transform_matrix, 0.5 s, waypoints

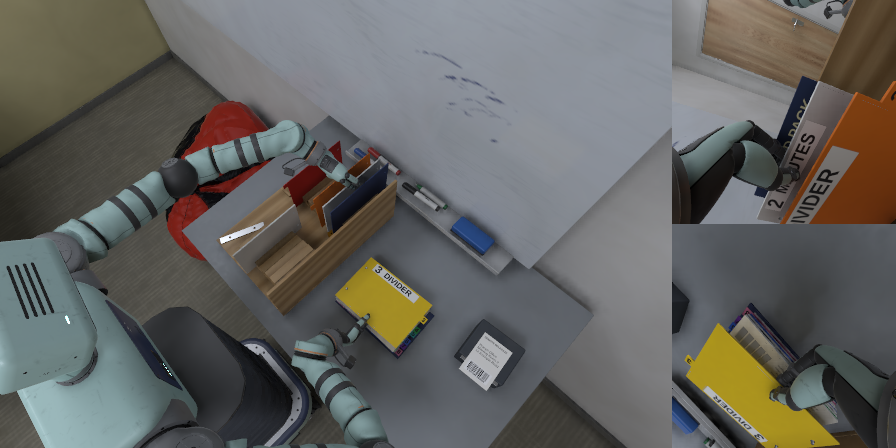R 481 -196 821, 100 4 -8, -8 -4 -100, 0, tips 13 35 104, 18 43 106, 5 43 105. L 683 55 962, 40 -31 -86, 0 94 -34, 1, tips 12 -30 105, 18 -43 106, 3 -45 105. Base. Camera 308 -381 1872, 26 37 -89, 73 -68 -8
right matrix: 0.047 -0.078 0.996 0.481 -0.998 -0.044 0.043 -0.196 0.040 -0.996 -0.080 0.821; gripper: 0.000; thumb: 0.013 0.035 0.104; index: 0.018 0.043 0.106; middle: 0.005 0.043 0.105
left matrix: -0.916 0.004 0.401 0.683 -0.134 0.940 -0.315 0.055 -0.378 -0.342 -0.860 0.962; gripper: 0.001; thumb: 0.012 -0.030 0.105; index: 0.018 -0.043 0.106; middle: 0.003 -0.045 0.105
base: 0.000 0.000 0.000

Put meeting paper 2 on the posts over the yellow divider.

right matrix: 0.046 -0.077 0.996 0.482 -0.998 -0.044 0.043 -0.196 0.041 -0.996 -0.079 0.818; thumb: 0.019 0.066 0.086; index: 0.015 0.020 0.093; middle: 0.004 0.033 0.099
left matrix: -0.917 0.005 0.400 0.683 -0.024 0.998 -0.066 0.053 -0.399 -0.070 -0.914 1.032; gripper: 0.000; thumb: 0.015 -0.049 0.097; index: 0.017 -0.034 0.100; middle: 0.004 -0.037 0.103
base: 0.000 0.000 -0.001
